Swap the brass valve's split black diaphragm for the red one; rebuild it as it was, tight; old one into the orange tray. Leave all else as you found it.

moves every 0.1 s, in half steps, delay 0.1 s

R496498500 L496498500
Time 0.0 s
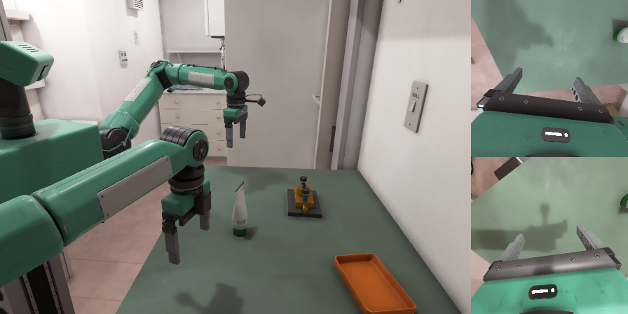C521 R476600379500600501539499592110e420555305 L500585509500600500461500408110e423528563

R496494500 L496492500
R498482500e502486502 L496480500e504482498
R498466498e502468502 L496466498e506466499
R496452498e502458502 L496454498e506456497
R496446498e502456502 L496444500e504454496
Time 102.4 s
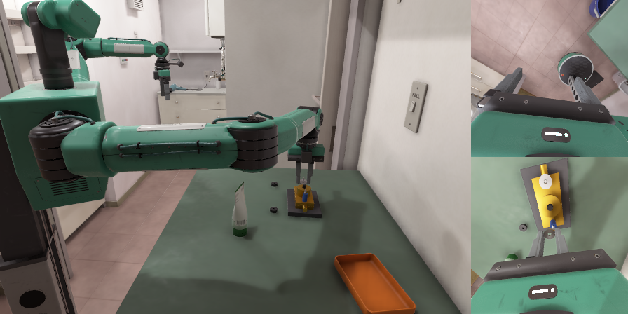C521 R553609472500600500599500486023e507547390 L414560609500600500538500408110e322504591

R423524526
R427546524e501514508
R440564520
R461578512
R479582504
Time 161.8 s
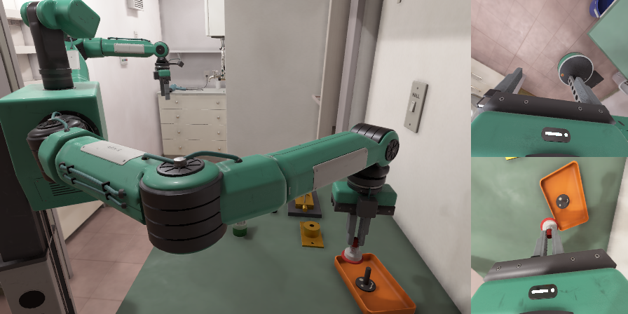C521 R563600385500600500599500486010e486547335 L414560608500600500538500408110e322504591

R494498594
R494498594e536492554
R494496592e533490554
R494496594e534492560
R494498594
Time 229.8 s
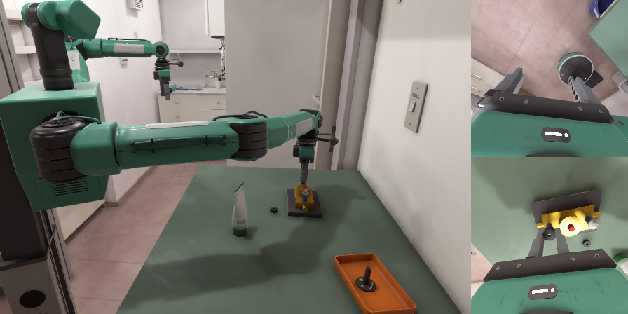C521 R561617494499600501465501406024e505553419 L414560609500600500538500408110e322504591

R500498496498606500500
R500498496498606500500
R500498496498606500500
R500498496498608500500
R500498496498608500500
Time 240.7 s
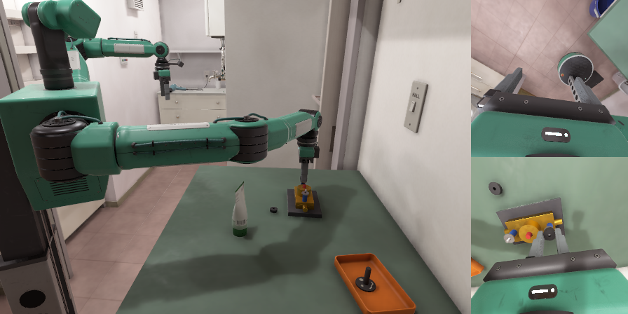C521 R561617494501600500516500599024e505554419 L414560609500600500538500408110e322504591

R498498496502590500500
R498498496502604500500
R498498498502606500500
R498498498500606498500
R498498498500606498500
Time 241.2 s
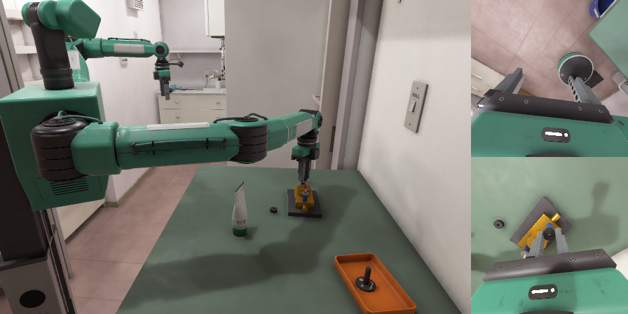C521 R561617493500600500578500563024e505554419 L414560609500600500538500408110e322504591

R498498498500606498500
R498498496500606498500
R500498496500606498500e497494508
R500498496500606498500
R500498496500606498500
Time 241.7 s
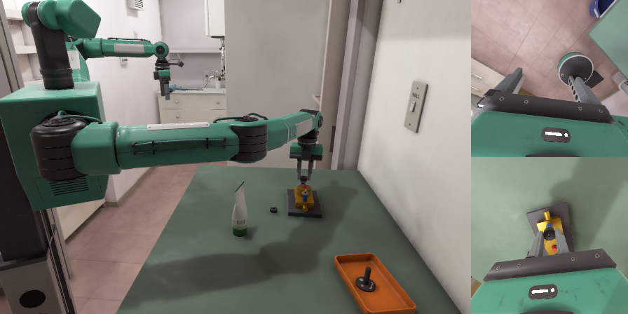C521 R561617493499600500591501459024e505553419 L414560609500600500538500408110e322503591

R500498498500608498500
R500498496498606498500
R500498496498606498500
R500498496498606498500
R500498496498606498500
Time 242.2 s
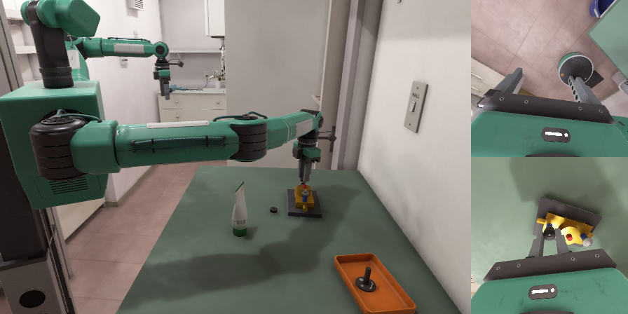C521 R561617494499600501514501401024e505553419 L414560609500600500538500408110e322503591

R500498496498608498500
R500498496496608498500
R500498496496606498500
R500498496496604500500
R500498496498606500500
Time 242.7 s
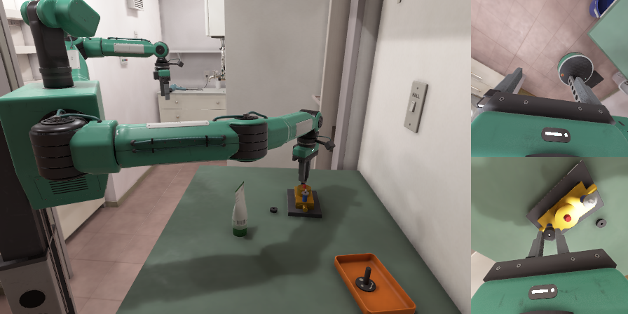C521 R561617494500600501430501428024e505553418 L414560609500600500538500408110e322503591

R500498496498608500500
R500498496498606500500
R498498496498600500500
R498498496500568500500
R498498496500532500510
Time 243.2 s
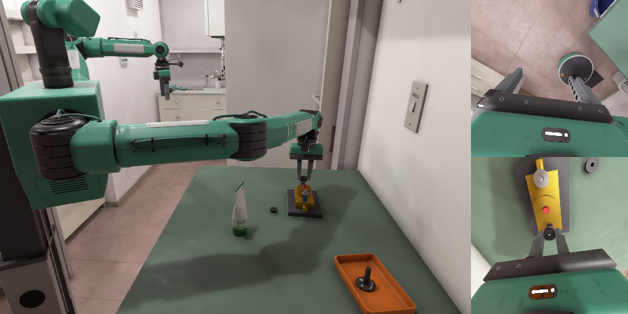C521 R561617494500600500402500519023e505553419 L414560609500600500538500408110e322503591

R498498496500510500508
R498498496500502500500
hold
R498498498500492500500
R498498498500454500500
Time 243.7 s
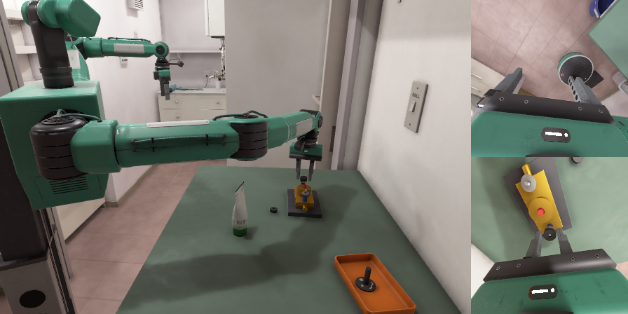C521 R561617493500600500406500533031e505553419 L414560609500600500538500408110e322503591

R498498496500416500500
R498498496500398500500
R498498496500394500500
R496498498500392502500
R496498498500394502500
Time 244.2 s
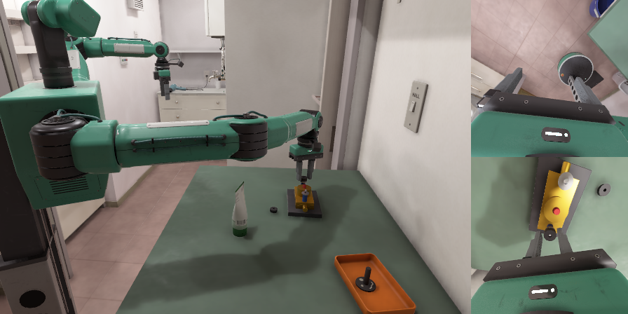C521 R562617493500600500412500452031e505553419 L414560609500600500538500408110e322503591

R498498498502394500500
R498498496502392500500
R498498496500394500500
R498498496500394500500
R498498498500394500500
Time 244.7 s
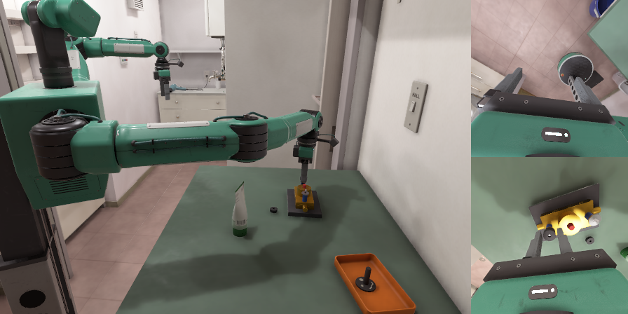C521 R561617494500600500484500401031e505554419 L414560609500600500538500408110e322503591

R498498496500394500500
R498498496500392500500
R498498496500392500500
R498498498500394500500
R498498498500394502500
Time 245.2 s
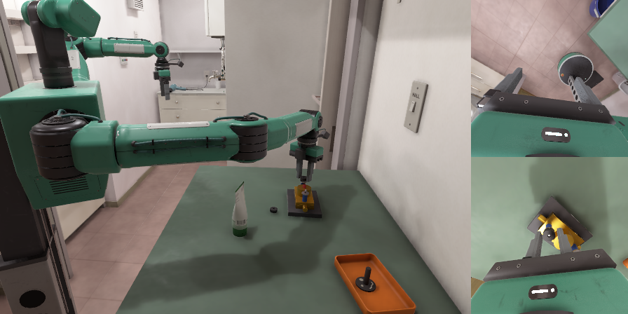C521 R562617493500600500575500434031e505554419 L414560609500600500538500408110e322503591

R496498498500394502500
R496498496500394500500
R498498496500394500500
R498498496500394502500
R498498498500392502500
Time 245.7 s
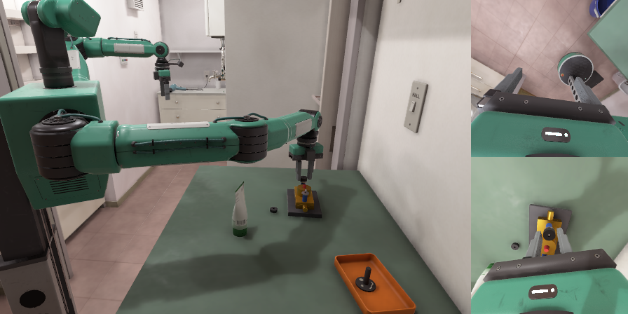C521 R561617494500600499593500538031e505554419 L414560609500600500538500408110e322503591

R498498498500392500500
R498498496500394500500
R498498496500402502500
R498498496500438502500
R498498498502478500500
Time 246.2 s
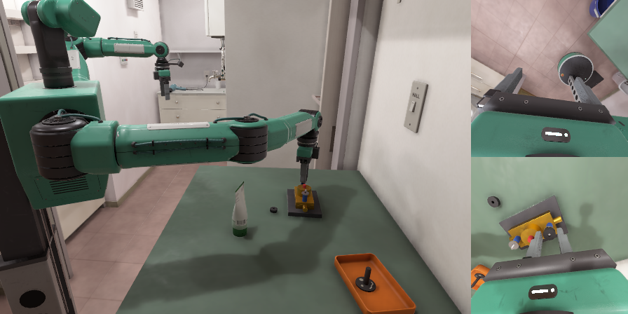C521 R561617494500600500523500597031e505555419 L414560609500600500538500408110e322503591

hold
R496498496500500500468
hold
hold
hold
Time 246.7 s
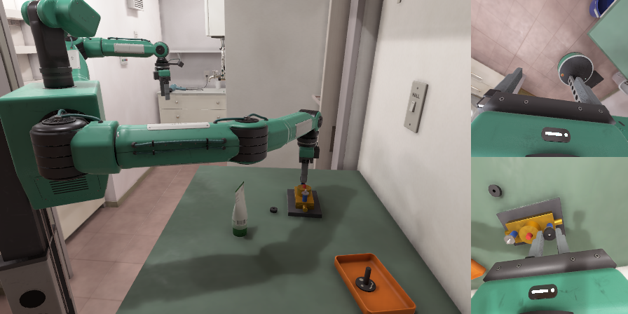C521 R561617494500600500519500598024e505555419 L414560609500600500538500408110e322503591

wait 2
R498498496500546500500
R498498496500590498500
R498498496500604498500
R498498496500604498500
R498498498500606498500
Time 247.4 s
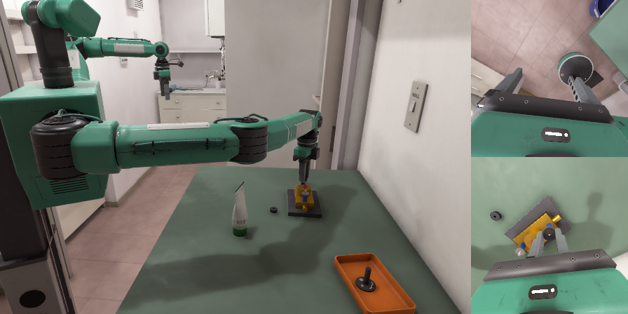C521 R561617494500600500573500568024e505555419 L414560609500600500538500408110e322503591

R498498498500606498500e499496512
R498498498500606498500
R498498496500604498500
R500498496500604498500
R500498496498604498500
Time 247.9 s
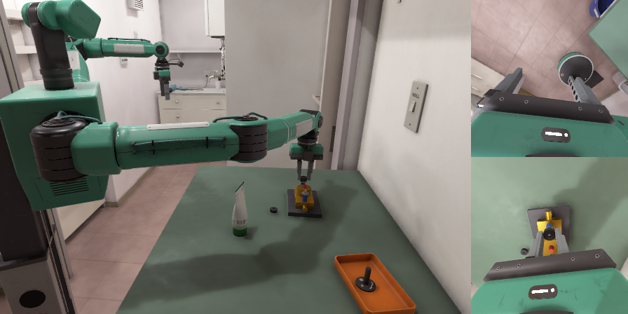C521 R561617493499600500597501475024e505554419 L414560609500600500538500408110e322504591

R500498496498606498500
R500498496498606498500
R500498496498606498500
R500498496498606498500
R500498496498606498500
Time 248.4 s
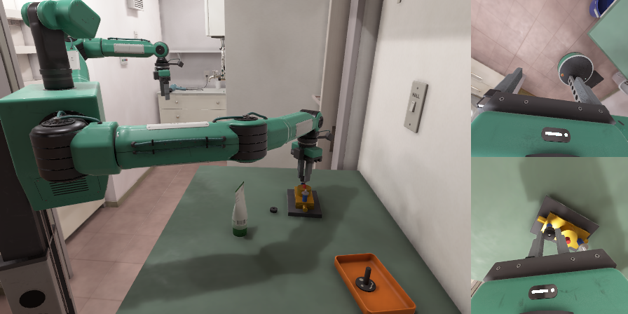C521 R561617494499600501541501409024e505554419 L414560609500600500538500408110e322504591

R500498496496606498500
R500498496496606498500
R500498496496606498500
R500498496496606498500
R500498496498606500500
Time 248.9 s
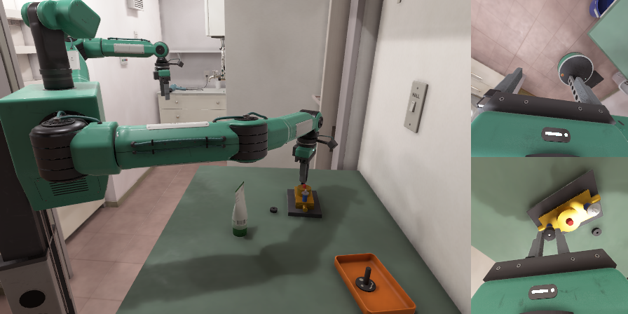C521 R561617494499600501445501416024e505554418 L414560609500600500538500408110e322504591

R500498496498604500500
R500498496498604500500e499492514
R500498496498606500500
R500498496498600500500
R498498496500566500500
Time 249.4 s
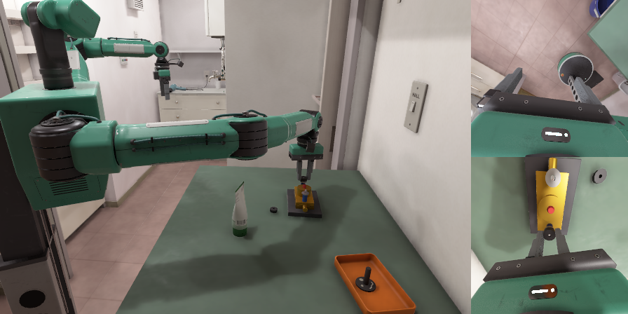C521 R561617494500600501400500501024e505552419 L414560609500600500538500408110e322503591

R498498496500532500510
R498498496500512500507
hold
hold
R498496498500492500500
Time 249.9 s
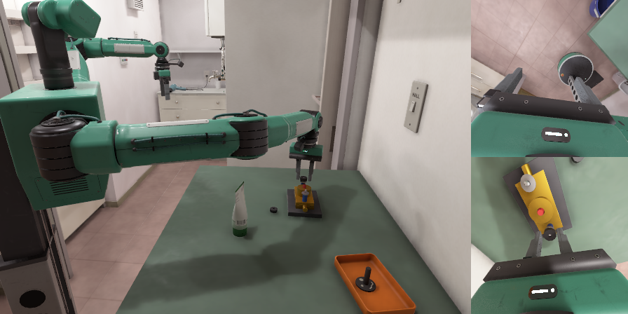C521 R561617493500600500406500533031e505552419 L414560609500600500538500408110e322504591

R498498498500454500500
R498498498500416500500
R498498496500398500500
R498498496500394500500
R496500496500396502500
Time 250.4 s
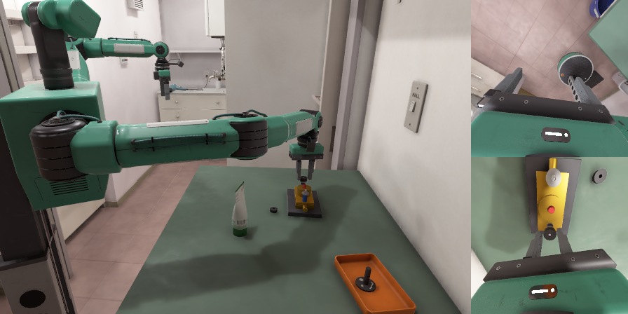C521 R562617494500600500402500481031e505552419 L414560609500600500538500408110e322504591

R496498496500396502500
R498498498500394500500
R498498498500394500500
R498498498500396500500
R498498496500396500500
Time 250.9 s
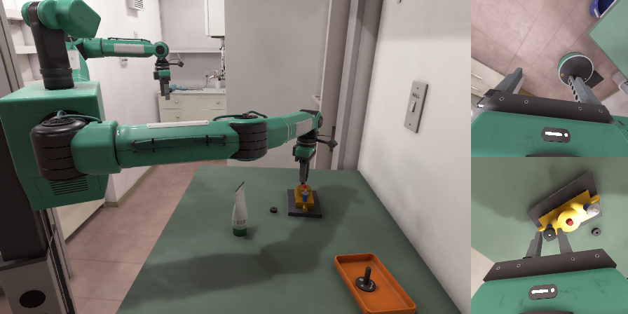C521 R561617494499600500472499404031e505553420 L414560609500600500538500408110e322504591

R498498496500394500500
R498498496502394500500
R498498496502396502500
R498498496500396500500
R498498498500394500500
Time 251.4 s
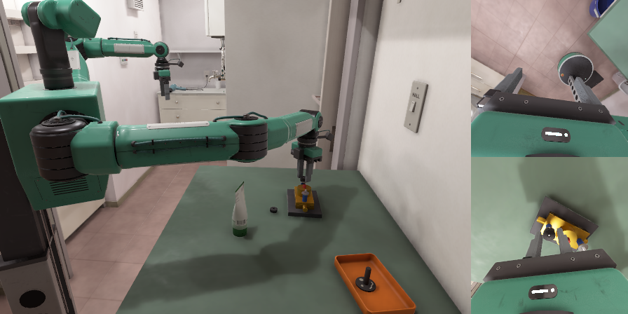C521 R562617493500600500565500424031e505554419 L414560609500600500538500408110e322504591

R498498498500394500500
R498498498500394500500
R498498496500396500500
R498498496500396502500
R498498496500396502500
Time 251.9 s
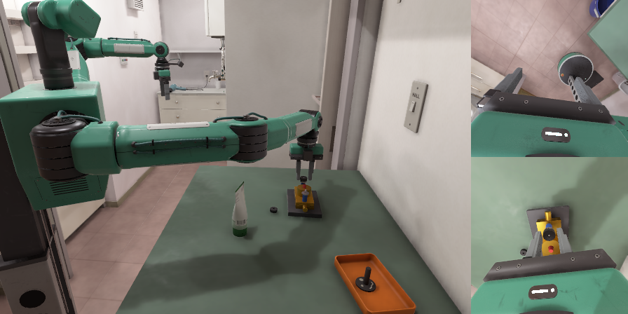C521 R562617493500600500599500514031e505554419 L414560609500600500538500408110e322504591

R496498498500394500500
R496498498500396500500
R498498496500394500500
R498498496500402502500
R498498496500440502500
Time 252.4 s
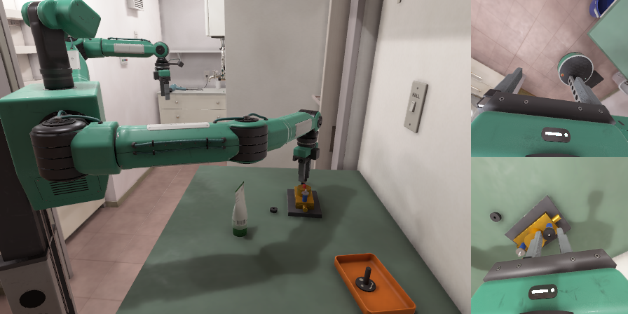C521 R562617493501600500543500590031e505555419 L414560609500600500538500408110e322504591

R498498498500478500500
hold
R498498498500500500469
hold
hold
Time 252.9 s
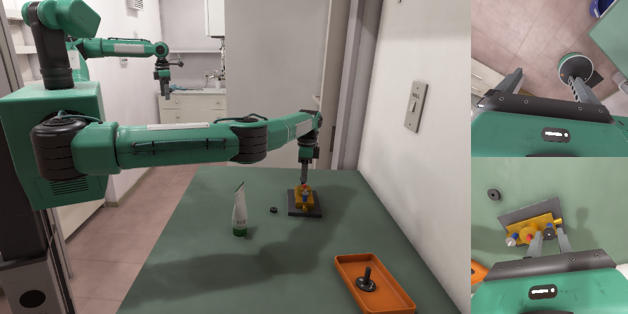C521 R562617494500600499526501597026e505555419 L414560609500600500538500408110e322504591

hold
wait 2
R498498496502544500500
R498498496502586498500
R498498498502600498500
R498498498500602498500
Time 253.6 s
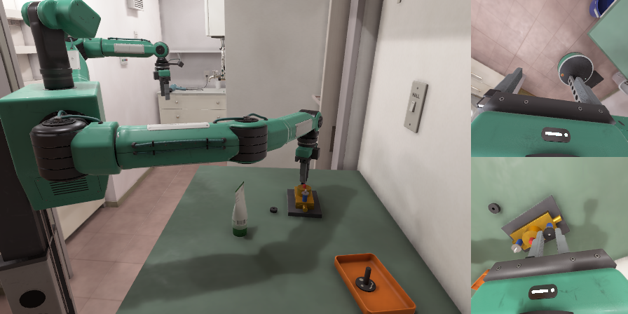C521 R562617493500600499563501578024e505555419 L414560609500600500538500408110e322504591

R498498498500602498500
R498500498500602498500
R498500498500602498500
R498502498500602496500
R500502498500600496500e499494506
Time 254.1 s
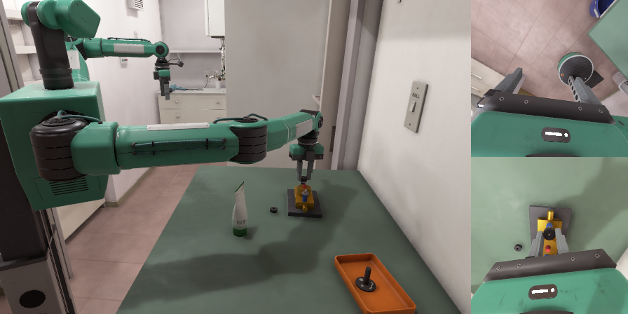C521 R561617493499600500600501502024e505555419 L414560609500600500538500408110e322504591

R500502498498600496500
R500504498498602498500
R500504498498602498500
R500506498498602496500
R500506498498596498500
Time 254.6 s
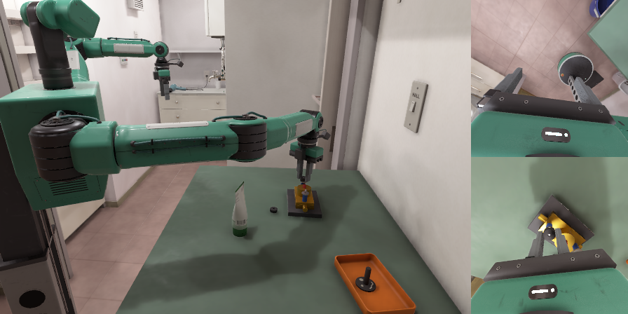C521 R561617493499600501551501414024e505554419 L413560609500600500538500408110e322504591

R502506496498566498500
R502508496498530498500
R502508496498510498500
hold
hold
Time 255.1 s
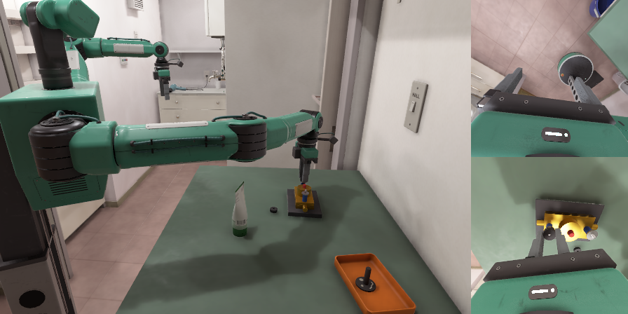C521 R561617494499600501512501401024e505554419 L413560609500600500538500408110e322503591

R502508496498530498500
R502508496498560498500
R502508496496568498500
R502508496496568498500
R500508496498570500500
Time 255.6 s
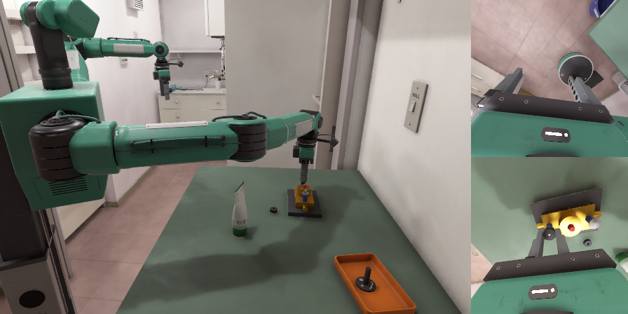C521 R561617494499600501477501403024e505554419 L413560609500600500538500408110e322503591

R500506496498570500500
R500506496498572500500
R500506496498572500500
R501506494498572500500
R501506494498574500500
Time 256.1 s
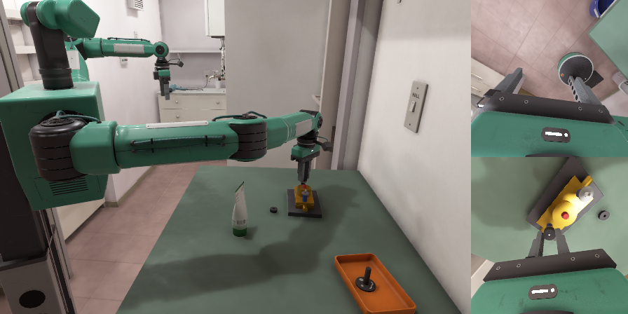C521 R561617494500600501422500437024e505553419 L414560609500600500538500408110e322503591

R500506496500574500500
R498506498500568500500
R500506496500544500500
hold
hold
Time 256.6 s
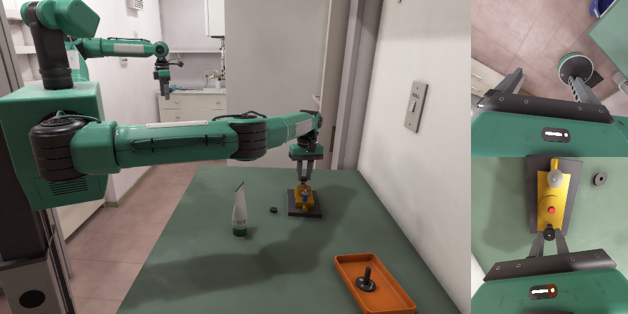C521 R561617494500600500401500489023e505553419 L414560609500600500538500408110e322503591

hold
hold
R500504496
R498500496500504500510
hold
hold
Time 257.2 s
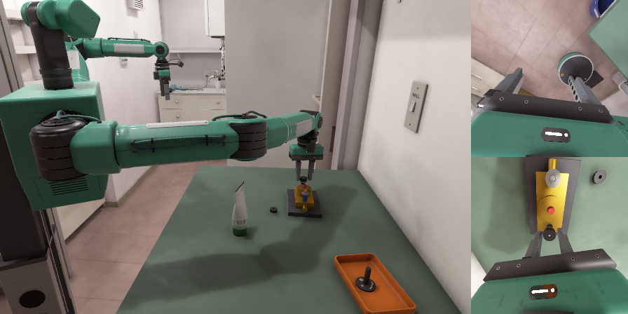C521 R561618494500600500400500491033e505553419 L414560609500600500538500408110e322504591

hold
hold
hold
hold
hold
R498482498500486500500
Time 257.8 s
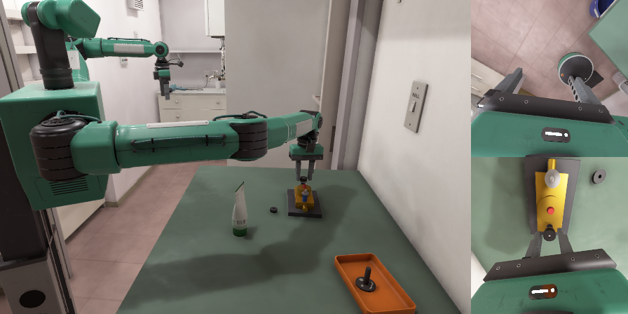C521 R561618493500600500400500492033e505553419 L414560609500600500538500408110e322504591

R498466498500472500500
R498460498500466500500
R496462496500466500500
R493476493502466500500
R489492489502466500500
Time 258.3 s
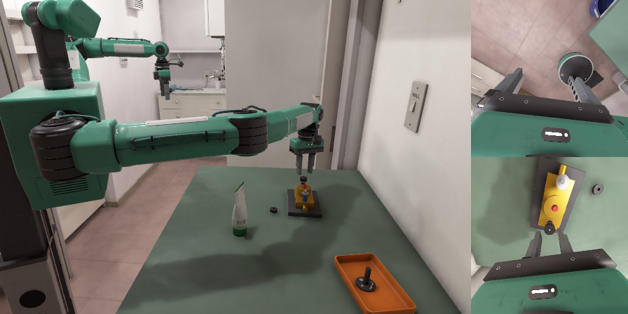C521 R561610494500600500406500466033e505549418 L414560609500600500538500408110e322504591

R478498480500466500500
R467498470500466500500
R454498461500466500500
R445500452500468500500
R439508447500468500500
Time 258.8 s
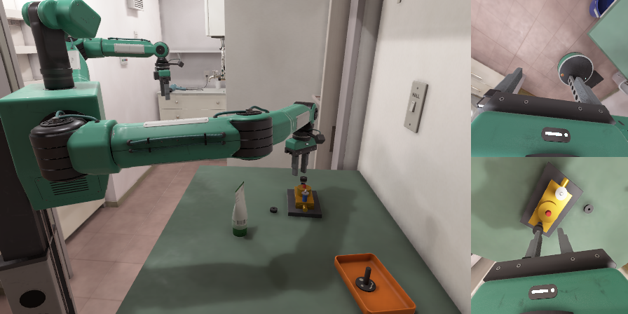C521 R553609487500600500422500437033e508548403 L414560609500600500538500408110e322504591

R437522447500466502500
R437542449500466502500e499514436
R441560451500466502500e498520445
R452568459500468500500
R463566468500468500500
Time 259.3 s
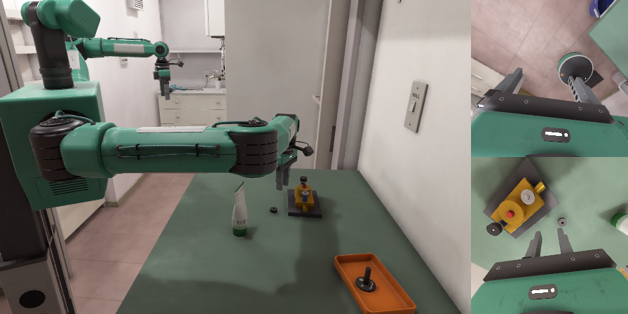C521 R536620474500600500446500416033e507552385 L414560609500600500538500408110e322504591

R474550477500466502500
R483530486500468502500
R493512493500482500500
R496502498500494500500
R498498498
